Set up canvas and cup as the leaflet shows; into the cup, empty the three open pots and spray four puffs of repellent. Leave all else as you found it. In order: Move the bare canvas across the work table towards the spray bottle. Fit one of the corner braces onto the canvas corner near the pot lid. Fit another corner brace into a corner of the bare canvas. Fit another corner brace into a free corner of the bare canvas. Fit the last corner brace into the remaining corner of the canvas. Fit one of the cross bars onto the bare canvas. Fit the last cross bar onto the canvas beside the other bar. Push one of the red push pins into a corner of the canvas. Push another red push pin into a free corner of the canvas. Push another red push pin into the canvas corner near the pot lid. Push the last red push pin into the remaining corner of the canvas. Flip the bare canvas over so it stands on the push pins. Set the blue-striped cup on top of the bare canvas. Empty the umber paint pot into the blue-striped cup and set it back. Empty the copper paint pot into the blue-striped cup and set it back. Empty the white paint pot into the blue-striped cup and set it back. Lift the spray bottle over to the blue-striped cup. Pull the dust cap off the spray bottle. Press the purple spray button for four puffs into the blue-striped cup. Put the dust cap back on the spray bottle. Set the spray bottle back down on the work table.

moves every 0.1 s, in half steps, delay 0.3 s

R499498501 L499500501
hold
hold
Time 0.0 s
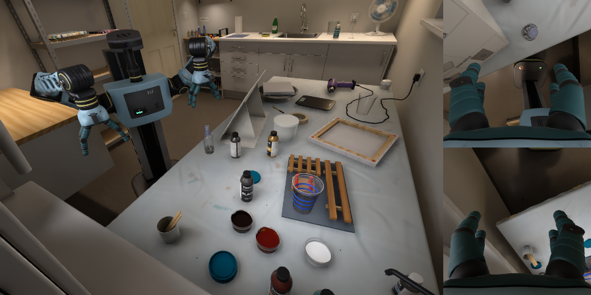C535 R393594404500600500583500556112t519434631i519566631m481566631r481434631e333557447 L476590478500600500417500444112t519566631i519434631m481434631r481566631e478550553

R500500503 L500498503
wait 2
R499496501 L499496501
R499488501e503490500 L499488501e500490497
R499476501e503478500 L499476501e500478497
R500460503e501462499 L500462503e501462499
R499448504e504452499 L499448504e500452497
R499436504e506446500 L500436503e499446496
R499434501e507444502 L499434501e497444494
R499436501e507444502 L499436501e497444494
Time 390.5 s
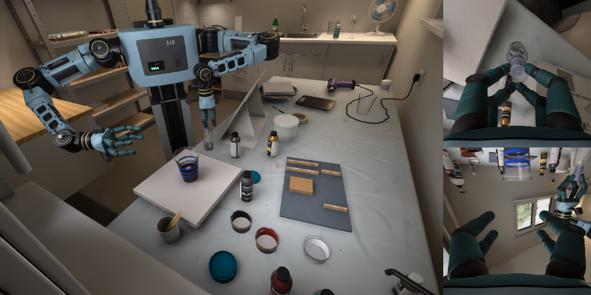C535 R420592402600504499501499600069t518457631i519543631m481543631r481457631e319553452 L481610458504600499501501600015t519516631i519485630m481493631r481504631e547541491

L507532502
L503526503
L501516501501500501500
L500510503
hold
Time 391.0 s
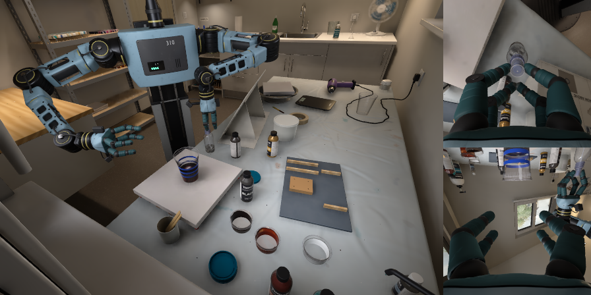C535 R420592402600504499501498600069t518457631i519543631m481543631r481457631e319553452 L482614458504600500501500600015t519516631i519485630m481493631r481504631e547542491

hold
hold
R472486502 Lt500496499i500507498m500508497r500492497
R443472502 Lt500501500i500500501m500499500r500500501
R421462502 Lt500502500i500498500m500498500r500502500
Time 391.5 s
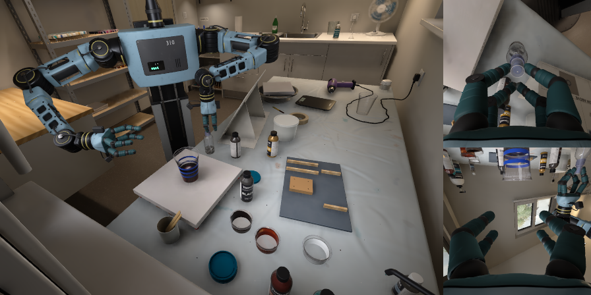C535 R420592402600504499501499600069t518457631i519543631m481543631r481457631e319553452 L482616458503600500501500600015t519516631i519485630m481493631r481504631e547543491

R417460503 Lt500504500i500496500m500496500r500504500
R431466503 Lt500511500i500489499m500485499r500516499
R449474502 L501498501t500514500i500485499m500482499r500521499
R472484502 L501482501t500507500i500490500
L501460501t500501501i500498501r500511500
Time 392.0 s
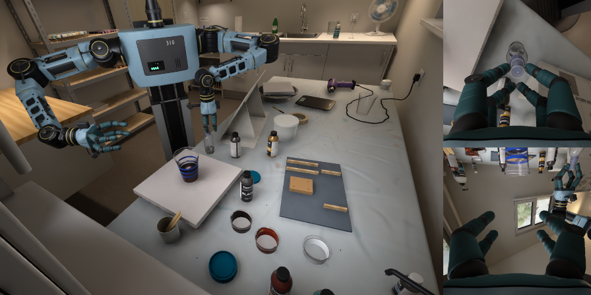C535 R408586402600504499501498600069t518457631i519543631m481543631r481457631e316546456 L482616458503600501501499600021t519519631i519482631m481490632r481507631e547543491

L500432503t500498500e503466503
Re503500497 L500410503e506454506
Re501502499 L500394503i500501500e504448507
L500392503e504450507
L501398501
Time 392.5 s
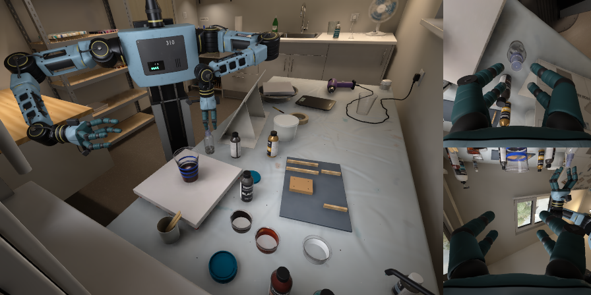C535 R403584402600504499501498600069t518457631i519543631m481543631r481457631e314541458 L482609458503600500501500600039t519528631i519472631m481473631r481527631e547541492

L501412501
L501432501
L500452503
L500472503
hold
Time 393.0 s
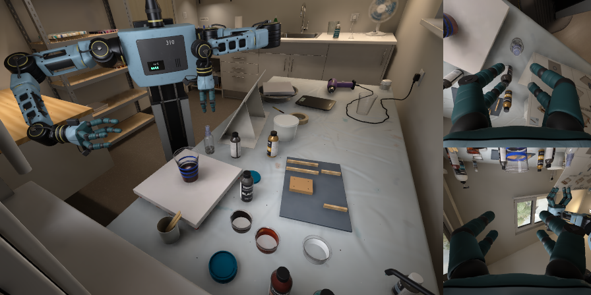C535 R403584402600504499501499600069t518457631i519543631m481543631r481457631e314541458 L482588458503600500501500600038t519527631i519473631m481473631r481527631e548531493

hold
hold
hold
hold
hold
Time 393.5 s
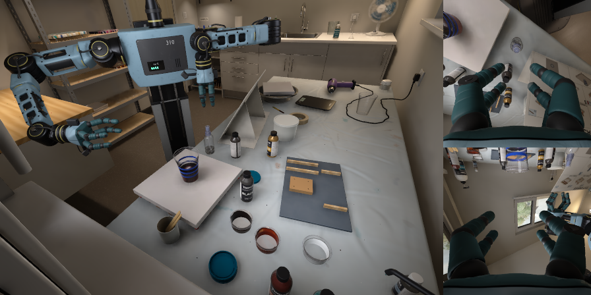C535 R403584402600504499501498600069t518457631i519543631m481543631r481457631e314541458 L482584458503600500501499600038t519527631i519473631m481473631r481527631e548529493

hold
hold
hold
hold
hold
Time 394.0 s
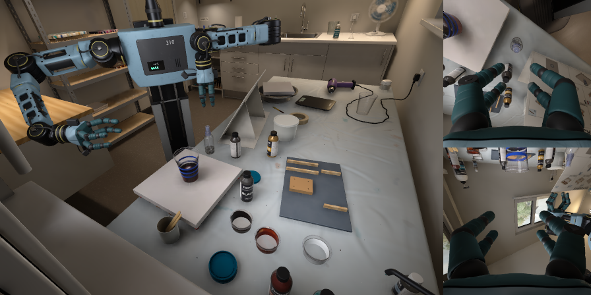C535 R403584402600504499501498600069t518457631i519543631m481543631r481457631e314541458 L482584458503600501501499600038t519527631i519473631m481473631r481527631e548529493

hold
hold
hold
hold
hold
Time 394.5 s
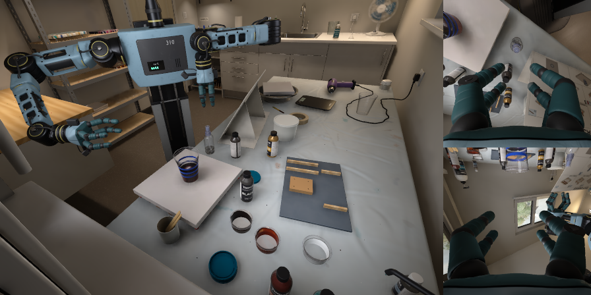C535 R403584402600504499501498600069t518457631i519543631m481543631r481457631e314541458 L482584458503600501501499600038t519527631i519473631m481473631r481527631e548529493

hold
hold
hold
hold
hold
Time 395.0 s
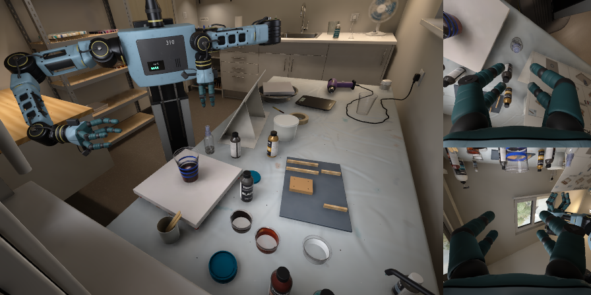C535 R403584402600504499501498600069t518457631i519543631m481543631r481457631e314541458 L482584458503600501501499600038t519527631i519473631m481473631r481527631e548529493

done
